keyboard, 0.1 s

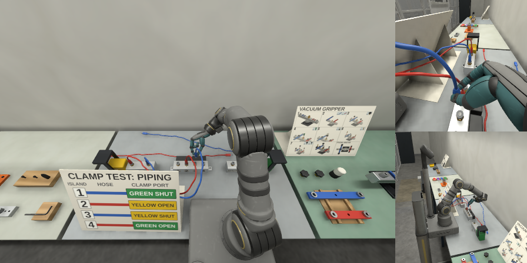R -7 536 336, -10 71 -70, -99 3 17, 1, tips 12 30 104, 13 50 105, 6 38 53. Base. Camera 701, 0 75 66, 100 0 0

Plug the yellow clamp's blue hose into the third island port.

> f6 w1 x1
